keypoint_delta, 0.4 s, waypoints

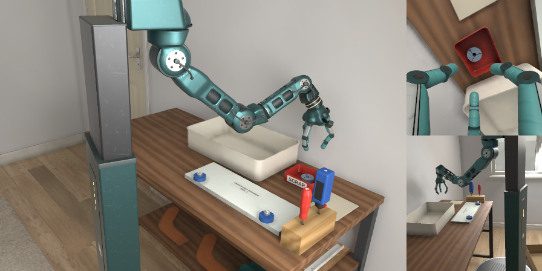R 428 604 1290, 0 100 0, -96 0 27, 63, tips 0 -40 152, 34 20 153, -34 20 153. Base. Camera 1548, 0 41 91, 100 -1 0

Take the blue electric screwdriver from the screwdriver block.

R500407500500499500500500501t500500500i500501500m500500500 B500500500
